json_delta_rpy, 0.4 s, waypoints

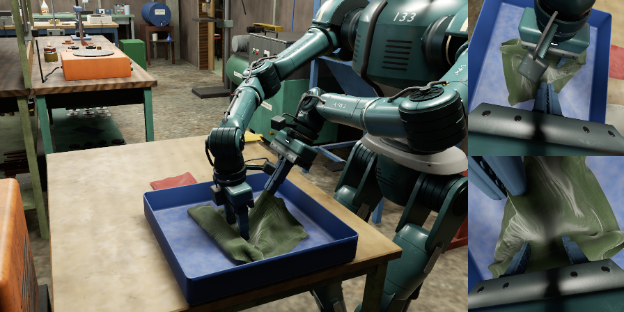R 504 30 19, -15 0 -99, 5 100 -1, 63. L 420 31 102, 50 -4 -86, -7 -100 0, 2. Base. Camera 891 757 518, -43 -83 -37, -89 45 2

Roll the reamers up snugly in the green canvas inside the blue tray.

{"right": {"position": {"x": -0.1, "y": -0.4, "z": -3.0}, "rotation": {"roll": -0.1, "pitch": -0.1, "yaw": 0.0}, "grip": 0.58}, "left": {"position": {"x": -2.3, "y": 1.0, "z": -2.0}, "rotation": {"roll": 0.1, "pitch": 0.6, "yaw": 0.0}, "grip": 0.03}}
